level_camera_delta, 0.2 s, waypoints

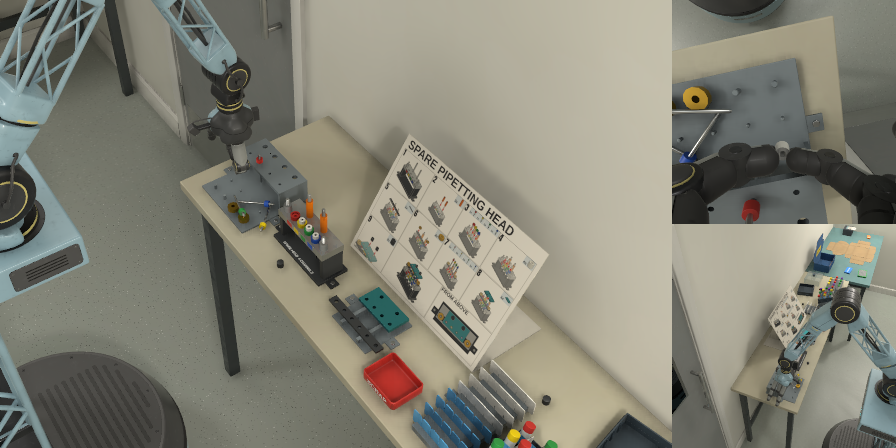R -235 1443 1579, -1 100 4, -35 -4 94, 5, tips 0 -17 158, 30 108 169, 0 12 160, -30 110 169. Base. Camera 1509, 0 72 69, 100 0 0

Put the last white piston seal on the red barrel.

R507446491500500500495t500504497i500492505m500493496r500499501
